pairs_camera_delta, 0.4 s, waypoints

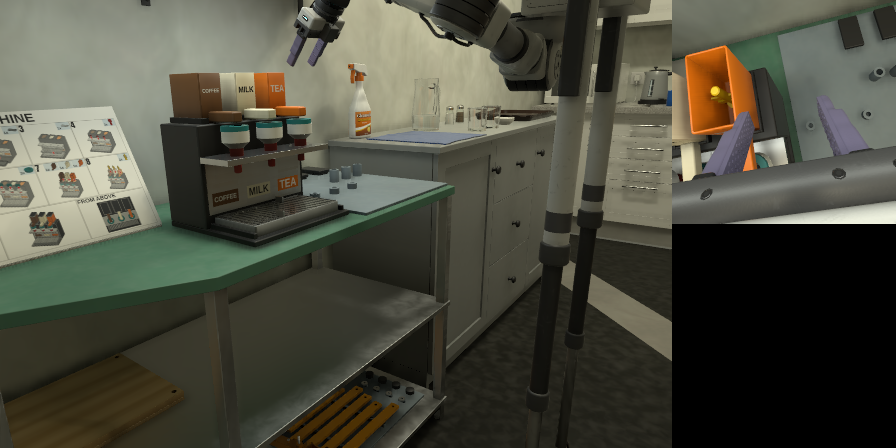R -80 -393 1197, -45 66 60, 63 -24 74, 63. Base. Camera 1103, -3 -96 -27

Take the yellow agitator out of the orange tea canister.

position x=-99 y=+7 z=-28 rotation rx=-2.6 ry=+0.7 rz=-2.9 grip=-41
